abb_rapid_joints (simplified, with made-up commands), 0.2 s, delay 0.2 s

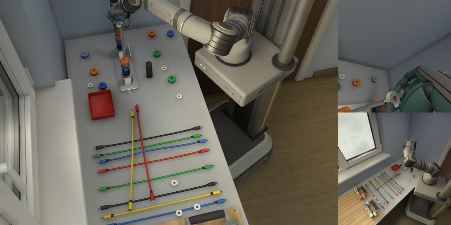R joints -35 63 -103 111 64 54 -13, 390 -293 337, -8 -3 -100, 37 -93 0, 11, tips 14 23 91, 15 55 92, 5 38 56. Torso joints 576. Base. Camera 915 683 1344, -35 -45 -82, -79 61 0
MoveAbsJ [-35.2,63.4,-102.7,110.8,63.7,54.3,-13.1], v10, fine, tool0;
g_MoveTo 10.7;
Set_thumb [13.8,22.7,90.7];
Set_index [14.9,54.5,91.6];
Set_middle [5.3,37.5,55.9];
Set_torso [575.9];
Set_base [0.0,0.0,0.0];

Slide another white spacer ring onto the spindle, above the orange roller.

MoveAbsJ [-35.5,63.4,-100.5,112.9,65.7,51.5,-13.9], v50, fine, tool0;
g_MoveTo 6.7;
Set_thumb [13.6,24.6,89.7];
Set_index [15.5,50.4,89.7];
Set_middle [5.3,37.5,56.0];
Set_base [0.0,0.1,0.0];
